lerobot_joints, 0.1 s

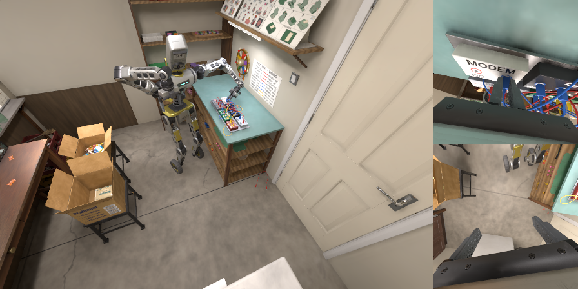R joints -15 135 39 98 -45 97 -147, 370 -283 1263, 0 0 -100, 0 100 0, 110. L joints 71 96 -117 74 -48 83 27, 160 514 863, -26 -61 -75, 92 -39 0, 14. Torso joints 463. Base. Camera 1193 -726 1882, -47 49 -73, 71 71 2
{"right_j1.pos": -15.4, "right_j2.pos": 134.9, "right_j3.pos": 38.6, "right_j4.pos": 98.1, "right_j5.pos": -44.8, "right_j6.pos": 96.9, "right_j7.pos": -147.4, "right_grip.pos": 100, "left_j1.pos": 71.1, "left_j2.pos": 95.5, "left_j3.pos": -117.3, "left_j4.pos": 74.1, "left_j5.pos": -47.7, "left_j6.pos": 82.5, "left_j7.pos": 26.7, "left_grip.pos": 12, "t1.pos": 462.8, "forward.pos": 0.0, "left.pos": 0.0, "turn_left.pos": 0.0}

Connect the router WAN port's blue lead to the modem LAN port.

{"right_j1.pos": -15.4, "right_j2.pos": 134.9, "right_j3.pos": 38.6, "right_j4.pos": 98.1, "right_j5.pos": -44.8, "right_j6.pos": 96.8, "right_j7.pos": -147.4, "right_grip.pos": 100, "left_j1.pos": 71.0, "left_j2.pos": 95.4, "left_j3.pos": -117.5, "left_j4.pos": 74.0, "left_j5.pos": -47.6, "left_j6.pos": 82.4, "left_j7.pos": 26.6, "left_grip.pos": 26, "t1.pos": 462.9, "forward.pos": 0.0, "left.pos": 0.0, "turn_left.pos": 0.0}
